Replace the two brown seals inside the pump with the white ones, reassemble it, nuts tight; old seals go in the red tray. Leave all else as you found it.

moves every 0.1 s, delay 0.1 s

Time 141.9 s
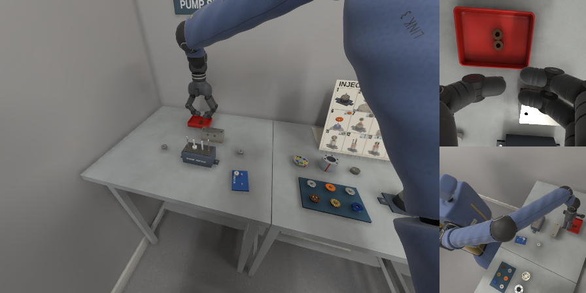C541 R478599422500600501597500477015t500480658i515518660m485518660e557478347 E503540

R522488450
R522490450498501500500
R522489450e539486484
R523490449e538486483
R522489449e537487482
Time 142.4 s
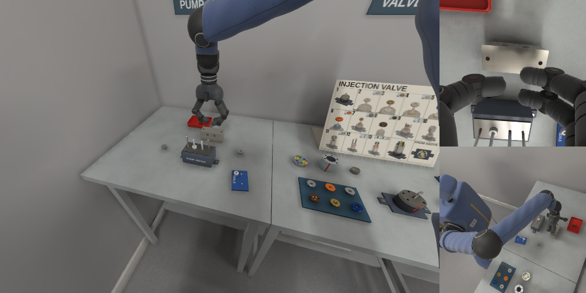C541 R490593396500600501597501477015t500480658i515518660m485518660e579468338 E503540

R522490450499501500500e536490482
R522490450e535491481
R522490449e534491480
R522490450
R521493451498501499500
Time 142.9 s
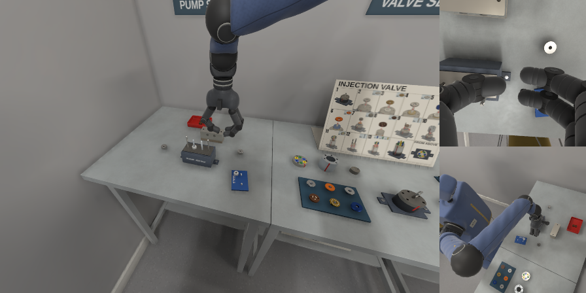C541 R501589373499600501597501476015t500480658i515518660m485518660e595463329 E503540

R521498453
R517506460499501500500e524502489
R514514468e519505495
R510524476e511511505
R506532483e505517513
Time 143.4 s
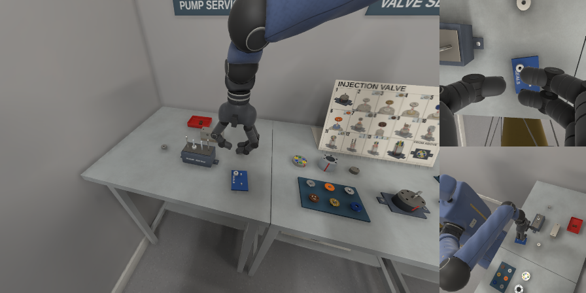C541 R511592352499600501597501474015t500480658i515518660m485518660e608462321 E503540

R503537491e500521519
R501538496e497522521
R499531498
R499521498
R499510498
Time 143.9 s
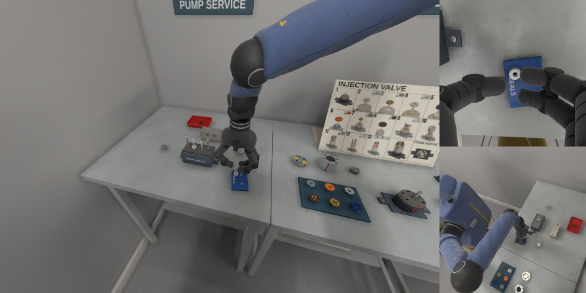C541 R512611349500600500597500474015t500480658i515518660m485518660e608472331 E503540

hold
hold
hold
R499505500500503500500
R499512500500506499500
